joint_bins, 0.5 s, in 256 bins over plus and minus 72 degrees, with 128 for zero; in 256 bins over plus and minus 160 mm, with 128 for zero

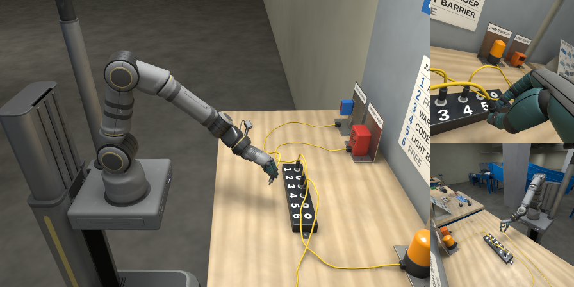R joints 3 7 10 127 85 -30 -34, 525 -23 114, 44 8 -89, 60 -77 23, 3, tips 13 28 104, 14 50 106, 5 37 54. Torso joints 524. Base. Camera 416 -850 773, -6 83 -55, 100 4 -4

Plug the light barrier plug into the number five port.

134 137 126 128 89 125 194 0 128 128 128 128 128 128 128 128 128 128 128 128 128
